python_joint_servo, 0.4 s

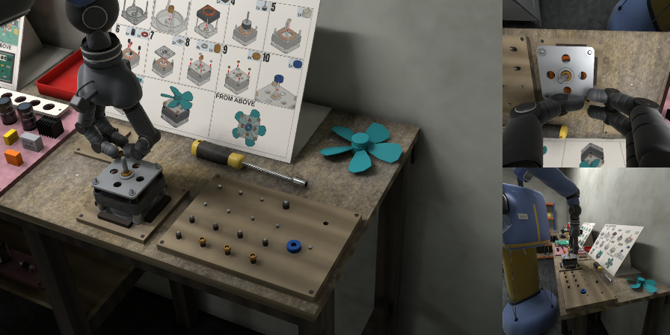R joints 112 15 -109 117 -69 14 46, 605 59 64, -1 -1 -100, -82 58 0, 4, tips 0 -15 158, 15 10 158, -15 13 160. Torso joints 575. Camera 787 -917 766, 2 79 -62, 99 -9 -7
arm.servo_j([1.962, 0.255, -1.908, 2.041, -1.202, 0.240, 0.807])
arm.gripper.move(0.004)
arm.move_thumb(0.000, -0.015, 0.158)
arm.move_index(0.015, 0.010, 0.158)
arm.move_middle(-0.015, 0.013, 0.160)
torso.move(0.575)

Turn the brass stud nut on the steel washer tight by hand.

arm.servo_j([2.017, 0.233, -1.967, 2.058, -1.124, 0.255, 0.020])
arm.gripper.move(0.011)
arm.move_thumb(0.000, -0.017, 0.159)
arm.move_index(0.015, 0.017, 0.160)
arm.move_middle(-0.015, 0.015, 0.160)
